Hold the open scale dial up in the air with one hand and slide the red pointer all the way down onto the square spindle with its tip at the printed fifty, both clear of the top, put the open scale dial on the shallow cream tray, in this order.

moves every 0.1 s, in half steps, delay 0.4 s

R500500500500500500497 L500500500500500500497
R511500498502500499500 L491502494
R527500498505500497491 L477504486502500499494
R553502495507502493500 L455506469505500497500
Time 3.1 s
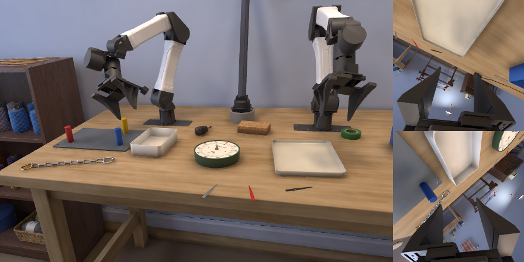C521 R436581506517565426579446471075 L590580460481581444597525504075

R579502491512506488493 L435504448504498495493
R600506490517510485500 L417506429503496493500
R614506487517514482493 L405510418504494491494
R620510485516520481500 L399514412503492489500
R621512482515524479493 L397518408503492489493
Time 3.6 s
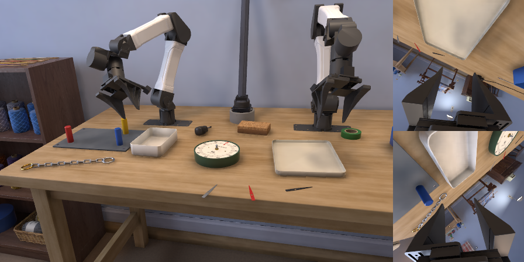C521 R441581505520565427579445473059 L586581459481583447597524501059

R618516479511528477500 L398522410500492488500
R616516471508532474493 L397526413500494488493
R615518465504534472500 L397530416500494488500
R614516460499536468493 L398534417502494487494
R614514456496538463500 L400538421502496485500
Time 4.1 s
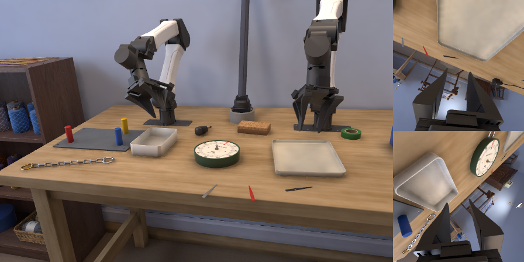C521 R466582505529569434574440470045 L567584446485586452598518500046

R616512452491536459494 L403544426504496483494
R614508449491536454500 L410546433504496483500
R611504448488534453497 L418546440504498483497
R600496448488530453500 L432544450504498483500
R585488450486526455500 L446540462504498483500
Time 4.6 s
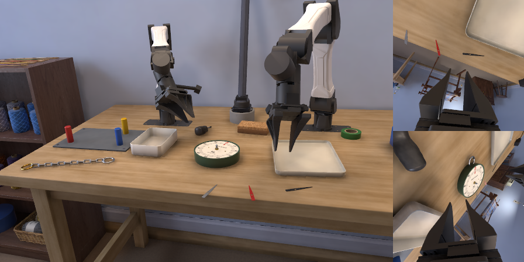C521 R491589504535569436562432461025 L545590429489587452599512499027

R566482455485522460500 L464536475
R553476460486518466500 L477530486505498485500
R540474466488514472500 L490522495
R527474472489510478497 L497518499505498490497
R517480478491508485497 L504512502
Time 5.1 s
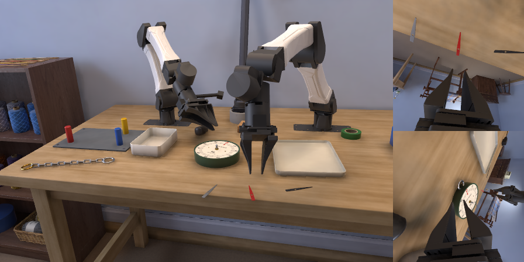C521 R510596501541562433542422453022 L527597416494587451600506498024

hold
hold
hold
R501492494
hold
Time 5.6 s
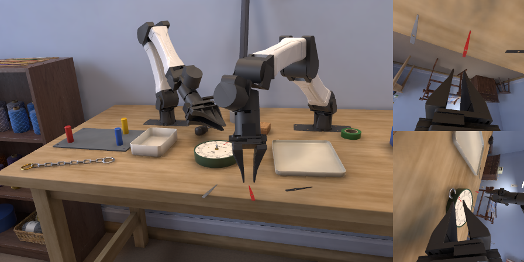C521 R516595497544554429530416455019 L523600413497588452600502498021

hold
R505506497499500494500 L506510499501496497500
R513524494496498490500 L510518494501492497500
R518538491496496486500 L513530487502488496500
R523538488491496482500 L516542481505484497500
R526520482486496481500 L515548479505484497500
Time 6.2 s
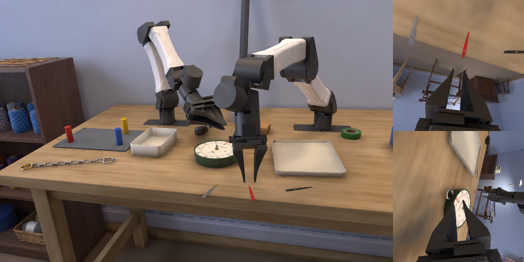C521 R517594497545552427528415456019 L524600414498588453600501498021

R527500479483496480500 L516548483503486498500
R525484475 L510540494
R521478478 L504526502500492500500
L497516499
L494506499
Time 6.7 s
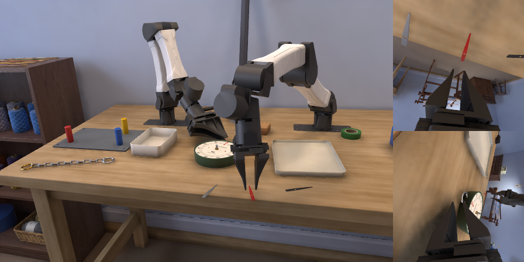C521 R518606498546556431528417452019 L525605411501589454600501503021

L494500494
hold
hold
L496500493497498502500
hold
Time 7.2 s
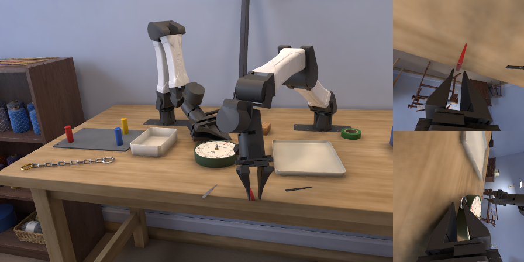C521 R520606495549549428524413458019 L526610412504590457600499507021

hold
R505494492495502496500 L495504496498498501500
R506494487494502494500 L495508496498498501497
R508494479491504494500 L496508498
R509492473488504491500 L494508499500498500500
R511488472487504489500 L494508499
R509486473485504491500
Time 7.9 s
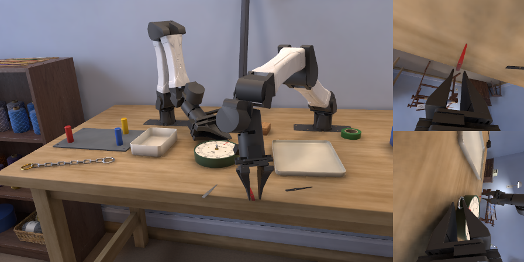C521 R520605495550547427523412459019 L526610412504590456600499507021

R508484479488504491500
R506484482
hold
hold
hold
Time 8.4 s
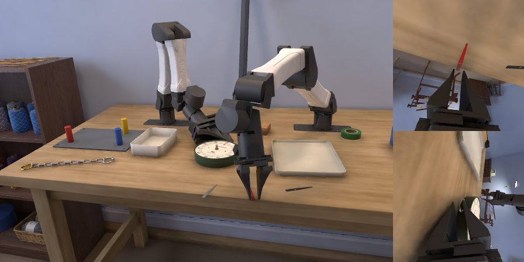C521 R522607492550544426521410461019 L526611412505590456600498507018

hold
hold
R501492494498502497481 L496508498499498503482
hold
hold
L494506499
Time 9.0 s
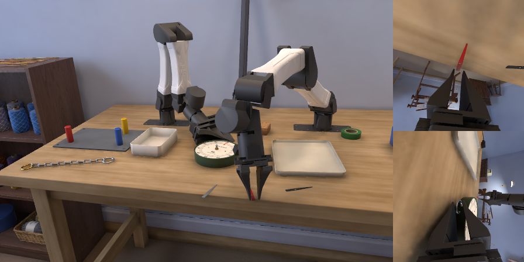C521 R522606491551541424519409464019 L526611412505590456600498507018

R497506499501502502500
hold
hold
R496494498 L496492500
R498478497 L496478500
R499456494 L495454503501502502500
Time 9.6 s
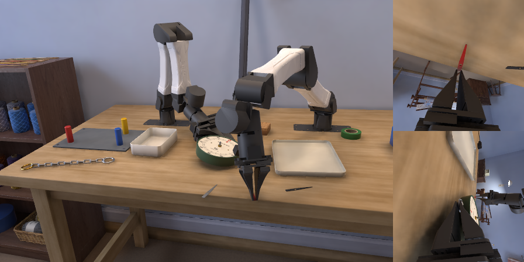C521 R523604490551538423517408465006 L526611412505590456600498507007

R499444494 L497436511503506501500
R501428494 L503438528510518496500
R504410495508496505500 L510448548516532492500
R502414503509484504500 L512460561521544492500
R495434519514470503500 L510460566521552492500
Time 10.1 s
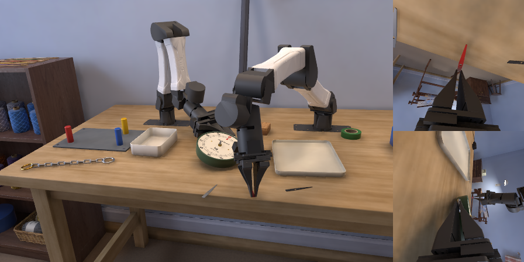C521 R523598489551535422516407468006 L525606410503589454600501507007

R491464536517454504500 L506458567520558495500
R494484551517442501500 L501460563518560496500
R499488559515434498500 L499464564518562498500
R501482563510430494500 L499466564516562500500
R504472563506428491500 L501466563514564501500
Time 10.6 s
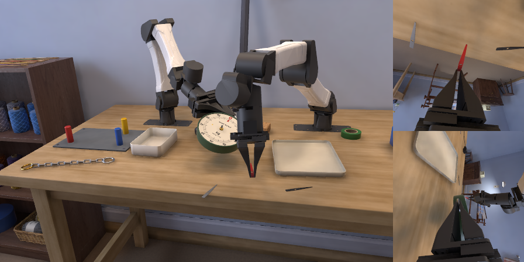C521 R522580486554536424516407467006 L526596417497591459599498490007

R502470564503426489500 L500466561513564502500
R500468566503426489500 L499466559512564504500
R499470567504426488500 L500466561512564504500
R497470568504426488500 L500466561510564505500
R493470570506428487500 L500468561509564506500
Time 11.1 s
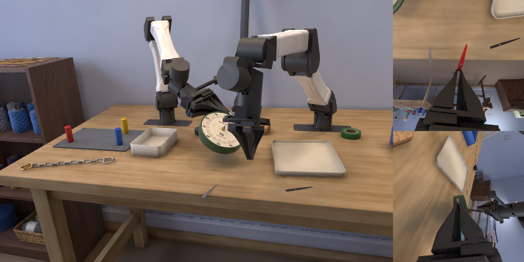C521 R519579493575544451528411463006 L526589428485595471589500455007

R490472572507428484500 L500470561507564507500
R487470574508430483500 L500470561506562510500
R486470572508434483500 L499472559505562511500
R486468569510440482500 L498472558504562514500
R488468564510450482500 L495472557504562514500
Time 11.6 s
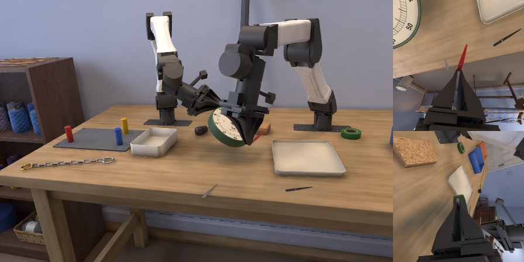C521 R518576499588544480537412469006 L526584437476595482571504430007

R490468556510460482500 L495472557502564515500
R492468547507472481500 L496474559502562518500
R496468535504482483500 L498476562502562518500
R500470523502488485500 L498478562501562521500
L496478559499560522500
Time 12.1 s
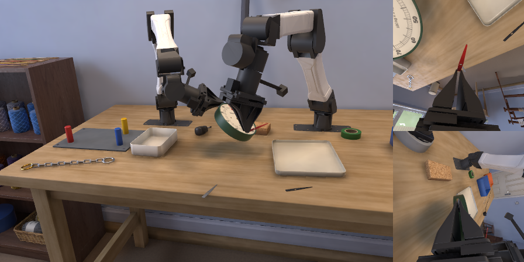C521 R516574506589543513545413478006 L527579447467594494543510410007

R505478504 L495478557499560524500
L492478556497560525500
L491478555496560528500
L490478556494560529500
L491478555494558532500
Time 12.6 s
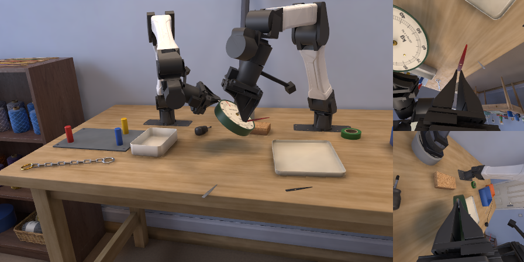C521 R514573511588541524546413480006 L528575458459591508510513401007

L491480557492556533500
L491480557493556535500
L490480556491556536500
L489480554491554536500
L489480554491554539500
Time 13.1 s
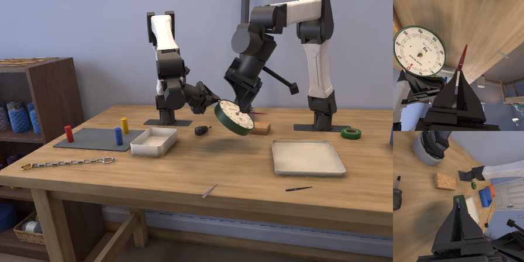C521 R514573511588541525546413481006 L528572468452585521477511403007

L490482556489552540500
L490482556490552541500
L490484556489550544500
L489484554489548544500
L487484552489546544500
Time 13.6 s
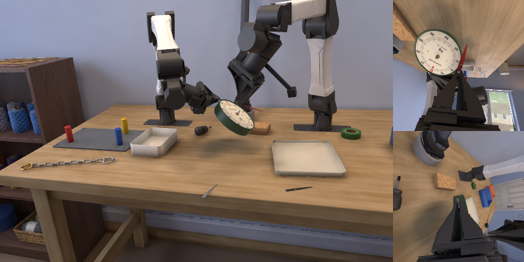C521 R514573511588541525546413481006 L529570479446577534448501414007

L487484548490542541500
L486484539491536536500
L488486531493528530500
L490488522494522525500
L492490517
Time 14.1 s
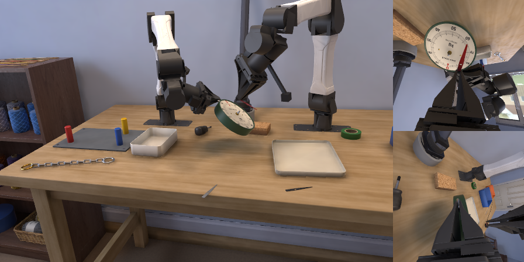C521 R514573511588541525546413481006 L529568489442567545429485431007

L492492510497510514500
hold
hold
L494494501
hold
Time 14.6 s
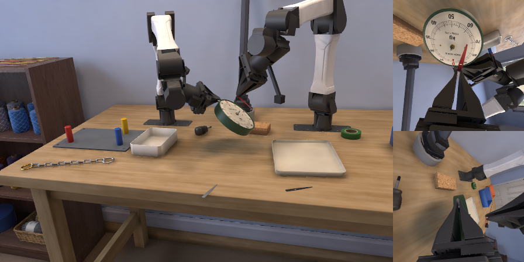C521 R514573511588541525546413481006 L529567494440561552423473442007

hold
L496502505504498507500
L497510507511494510500
L497518511516490514500
L496520512520486518500
L492518510520486521500
L486514508518486522500
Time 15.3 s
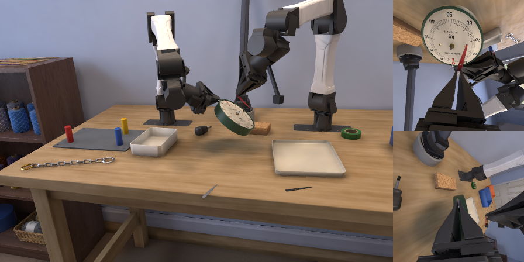C521 R514573511588541525546413481006 L529567494440560552423471444007

L484508505515490521500
L484502505511492519500
L485498502509494518500
hold
L490494499504496510500
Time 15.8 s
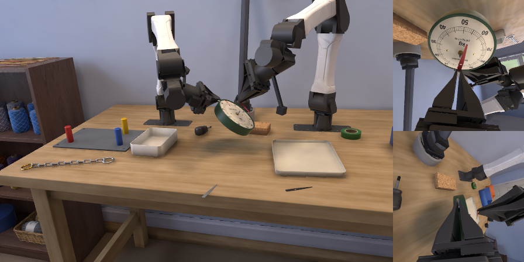C521 R514573511588541525546413481006 L531573497433551554428474435007

L492492498502498508500
hold
hold
hold
R500500500500500500500 L502502496502496499510
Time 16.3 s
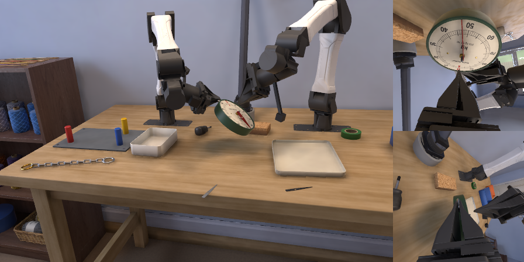C521 R514573511588541525546413481006 L529575498428544554433473431000

L505504492503492498508
L512506488506488499500
L513508483508484498500
L516512476511478495504
L517516473513474494500
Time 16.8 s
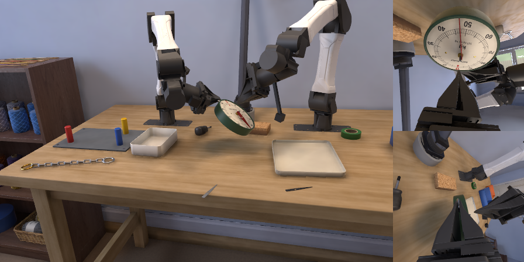C521 R514573511588541525546413481006 L529575497427543553433472431004

L515520474513472494500
L512522474511472495500
L506520475509476495500
L503518477507480496500
L499514479503484498500
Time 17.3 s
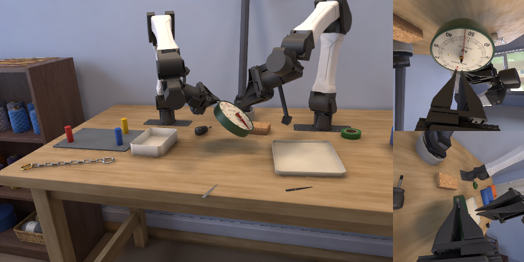C521 R513574511587543525548414481006 L532577495423542548440478423010

L501510483502486499500
L501506486
L499504487499492498500
hold
hold
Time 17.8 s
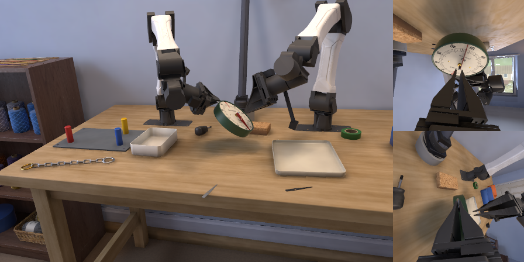C521 R513574511587543525548414481006 L535581492419542541450486415010

hold
hold
hold
L494506499501498502500
L489510502503498505500
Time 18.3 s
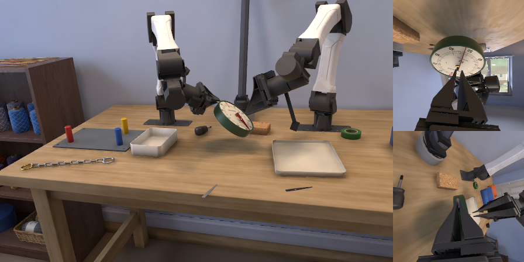C521 R513574511587543525548414481006 L535582491417542538453487413010

L484516500
L480518498502498508500
L476516496500498507500
L480512494497498507500
L482506494496498505500
L486504492
hold
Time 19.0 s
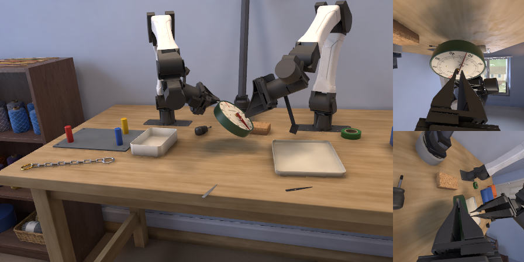C521 R513574511587543525548414481006 L534585491417541538454488412010

hold
L497502495
hold
hold
L496502498
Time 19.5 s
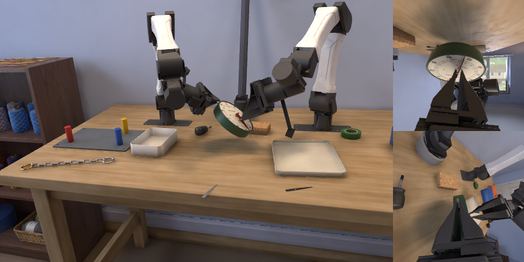C521 R513574511587543525548414481006 L531587491416539538454486412010

L494502499
hold
hold
hold
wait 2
L500504496499498498490
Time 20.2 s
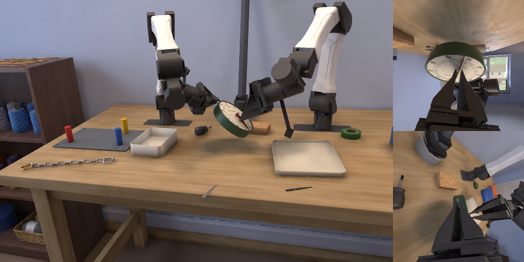C521 R513574511587543525548414481006 L531587491416539538454486412010

hold
hold
hold
hold
hold
L503496493
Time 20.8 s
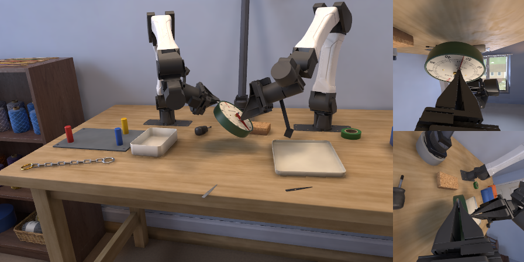C521 R513574511587543525548414481006 L530587491416539537454486412000

L510488489
L518476484501498497500
L528468481501496494500
L526472477504492488500
L520484479509488480500
L513498471513482471500
L509512461513476464500
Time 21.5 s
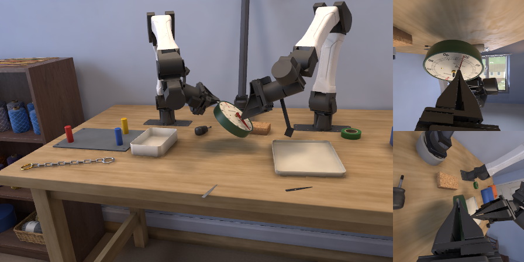C521 R513574511587543525548414481006 L531585489415539536456485412000

L509518450516468457500
L509520443516464453500
L508522436515460451500
L510524435515456451500
L512526436515454451500
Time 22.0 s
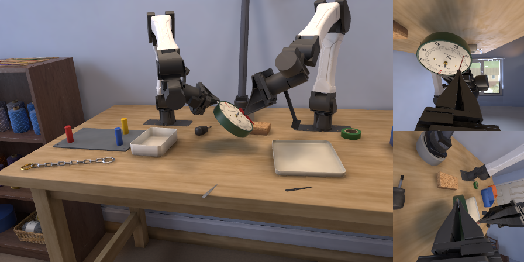C521 R513574511587543525548414481006 L532580483416545531461490409000

L512528436513452452500
L511528434511450453500
L511530434510450454500
L513530433508448455500
L516530434506448456500
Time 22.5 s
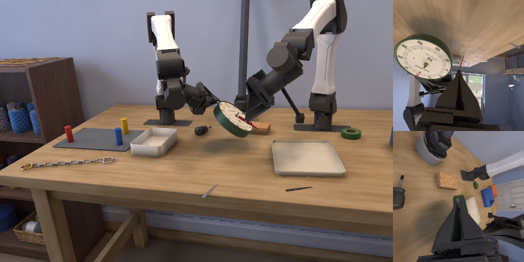C521 R513574511587543525548414481006 L531582470425564516482504402000

L516530434505446459500
L516530434504446460500
L515532432502444461500
L513532433499444461500
L515534432498444462500
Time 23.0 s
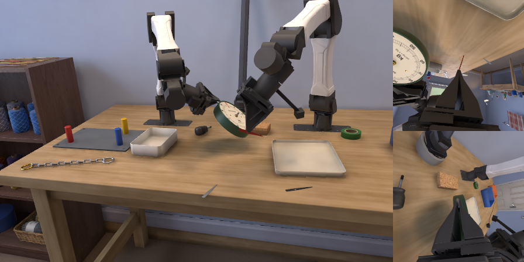C521 R513574511587543525548414481006 L530585458437578502507509401000

L516534434494444464500
L518536433494442466500
L518536433492442467500
L515536430488442470500
L514536431486442469500
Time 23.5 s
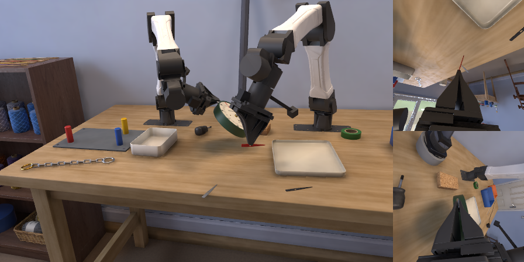C521 R513574511587543525548414481006 L529590445455588486537504407000

L515538432484444470500
L516538434482444471500
L517536440482448474500
L518530449484454477500
L518524461486462481500
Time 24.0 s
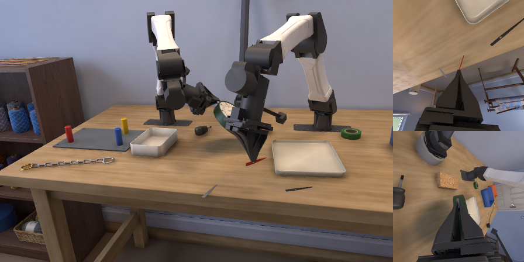C521 R513574511587543525548414481006 L529596432477593471563491423000

L518518472491470485500
L516512483494478487500
L514508492496484490500
L512506497
hold
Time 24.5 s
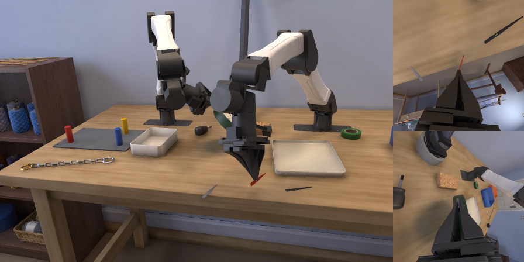C521 R513574511587543525548414481006 L529603419499590457580475445000

hold
hold
hold
L504506500501494497500
L504512500501492497500
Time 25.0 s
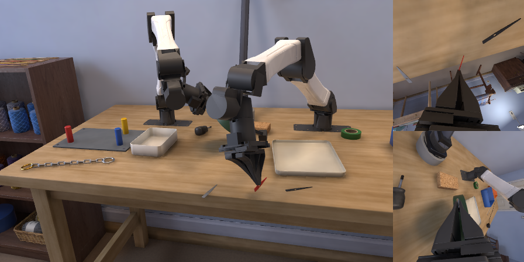C521 R513574511587543525548414481006 L530604418506589455582471452000

L504520500501486497500
L507526500501484497500
L507526500501482497500
L507524500499482498500
L507518500499484498500
L507516500
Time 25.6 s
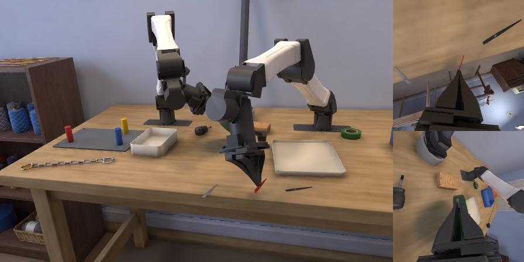C521 R513574511587543525548414481006 L530605417507589455583470454000

L507512500499490498500
L504508500
hold
hold
hold
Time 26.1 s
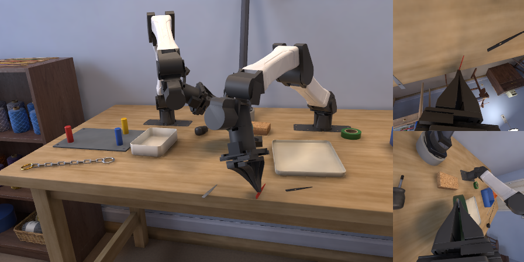C521 R513574511587543525548414481006 L531609417511589456587470460000

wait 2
L503506498
L504508495501498497500
L503508493
L502508496
hold
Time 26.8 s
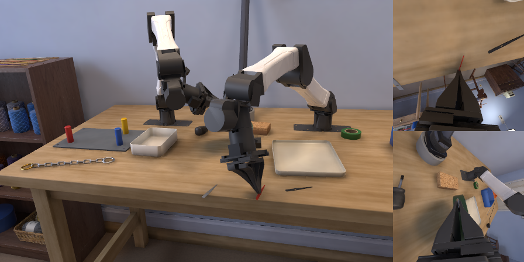C521 R513574511587543525548414481006 L531609417511589456588470462000

L504506500
hold
L504506500501498497522
hold
hold
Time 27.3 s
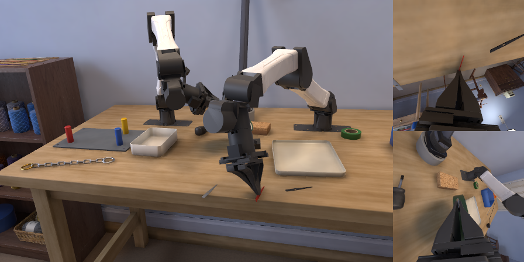C521 R513574511587543525548414481006 L530610416512589456588470462000

hold
L499508503
L499502503
L497496502
L496490500502500503500
L494486499502500508500
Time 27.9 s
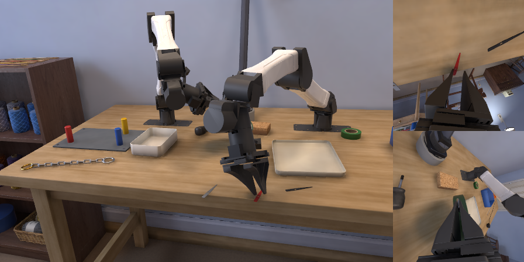C521 R513574511587543525548414481006 L531610416513589456587469463022

L494490499503500512500
L491492494504502518500
L486492485502502527500
L476494477499504533500
L472496473498506539500
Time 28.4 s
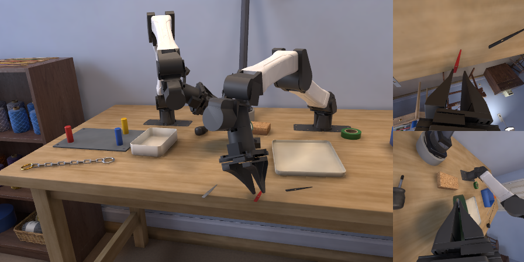C521 R513574511587543525548414481006 L530608415512589456588470463022

L468494470496506540500
L465492470495506538500
L466490472495506534500
L469490477496506528500
L474490481497506523500
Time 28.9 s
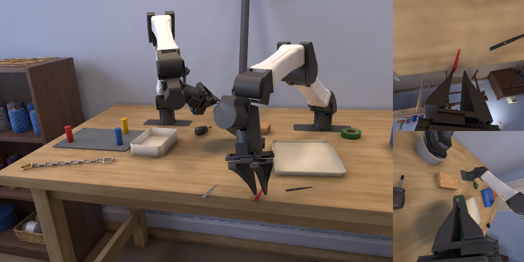C521 R513574511587543525548414481006 L531608414501591459591482463022

L480492486496506517500
L485492491
L489492493496504509500
hold
hold
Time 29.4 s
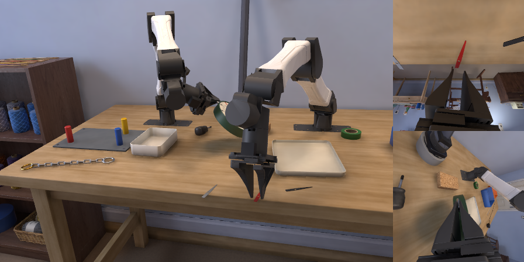C521 R513574511587543525548414481006 L527608410485590458592497462022

L494492494498502504500
hold
hold
L494498499498502501497
L495502503498500501500
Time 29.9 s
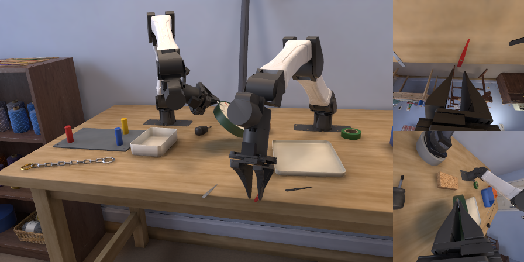C521 R513574511587543525548414481006 L526608410482589458592500461022

L497506507
L499506506
L498500501
L495494496496498505500
L495494496
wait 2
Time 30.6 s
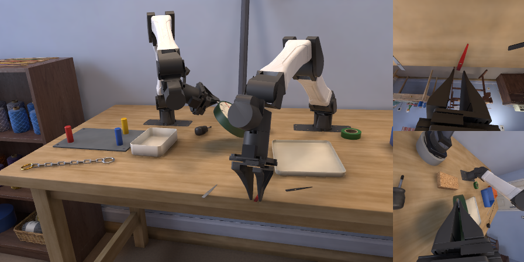C521 R513574511587543525548414481006 L527610411483590459592499460019

hold
hold
L495492496497498502481
L495492496
hold
hold
